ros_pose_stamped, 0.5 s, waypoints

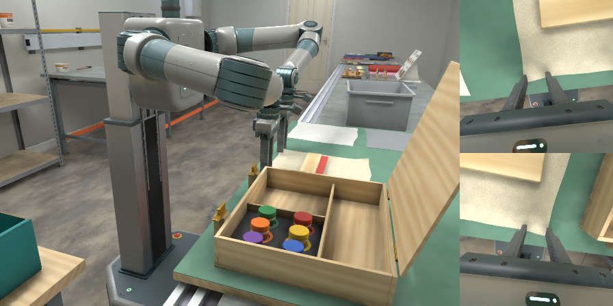R 431 -104 21, 0 0 -100, 1 -100 0, 46. L 435 117 21, 0 0 -100, 0 -100 0, 44. Base. Camera 669 -1105 447, -32 88 -35, 94 34 1
right_pose: {position: {x: 0.4312, y: -0.1039, z: 0.0214}, orientation: {x: -1.000, y: -0.003, z: 0.000, w: 0.000}}
right_gripper: {position: 0.0458}
left_pose: {position: {x: 0.4346, y: 0.1173, z: 0.0209}, orientation: {x: -1.000, y: -0.002, z: 0.001, w: 0.000}}
left_gripper: {position: 0.0436}
base: {forward: 0.0000, left: 0.0000, turn_left: 0.000}

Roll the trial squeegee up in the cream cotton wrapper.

right_pose: {position: {x: 0.4330, y: -0.1034, z: 0.0139}, orientation: {x: -1.000, y: -0.003, z: 0.000, w: 0.000}}
left_pose: {position: {x: 0.4359, y: 0.1176, z: 0.0130}, orientation: {x: -1.000, y: -0.003, z: 0.001, w: 0.000}}
